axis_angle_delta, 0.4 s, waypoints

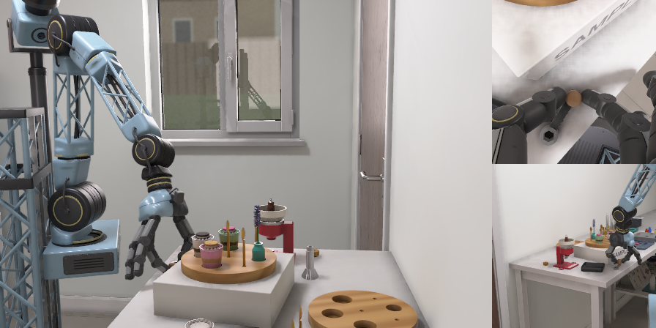R 307 -424 30, 10 -41 -91, -95 -32 4, 17, tips 0 -22 176, 30 95 177, 0 19 178, -30 94 176. Camera 222 -1555 417, 23 96 -14, 97 -23 -1

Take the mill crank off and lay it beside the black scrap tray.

position: 0.0 0.0 1.8; gripper: 3.2; thumb: 0.0 -0.8 0.0; index: 0.0 1.9 -1.1; middle: 0.0 0.9 0.0; ring: 0.0 2.1 -1.2
